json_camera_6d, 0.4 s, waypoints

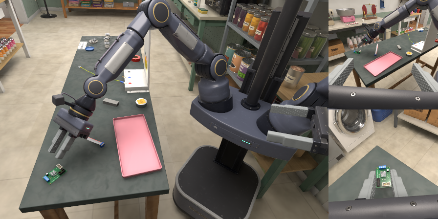R -321 126 611, -47 87 -11, -82 -40 41, 26. L 245 26 451, -88 -16 44, 46 -47 76, 110. Camera 584, 7 -77 -63
{"right": {"position": [-0.321, 0.126, 0.611], "rotation": [-0.314, -0.280, -0.907, -0.823, -0.396, 0.407], "gripper": 0.026}, "left": {"position": [0.245, 0.026, 0.451], "rotation": [-0.089, -0.871, -0.483, 0.460, -0.465, 0.756], "gripper": 0.110}}

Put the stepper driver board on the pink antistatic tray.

{"right": {"position": [-0.322, 0.129, 0.613], "rotation": [-0.314, -0.278, -0.908, -0.822, -0.398, 0.407], "gripper": 0.026}, "left": {"position": [0.245, 0.026, 0.451], "rotation": [-0.087, -0.872, -0.482, 0.460, -0.464, 0.757], "gripper": 0.110}}
